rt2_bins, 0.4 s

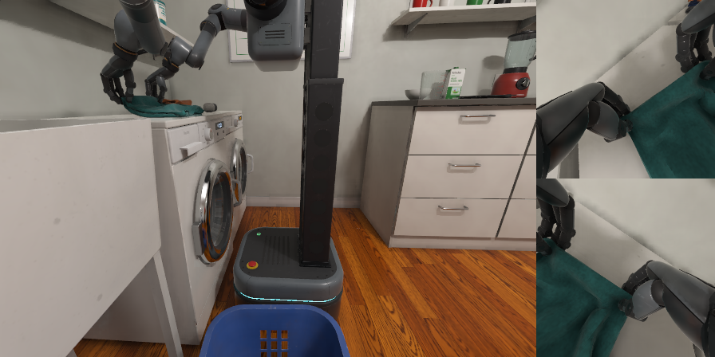R 534 -47 908, -1 10 -99, 100 -6 -1, 4, tips 17 40 122, 25 59 124, 6 60 124, -13 54 121. L 552 117 911, -2 -10 -99, -99 16 0, 1, tips 18 -41 122, 25 -59 125, 6 -59 124, -13 -53 121. Base. Camera 12 885 884, 8 -95 -31, -100 -7 -2

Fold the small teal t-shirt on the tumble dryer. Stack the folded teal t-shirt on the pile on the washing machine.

0 122 128 162 128 118 129 255 128 128 128 128 128 128 128 128 128 128 128 128 120 128 162 127 118 130 255 128 128 128 128 128 128 128 128 128 128 128 128 128 128 128
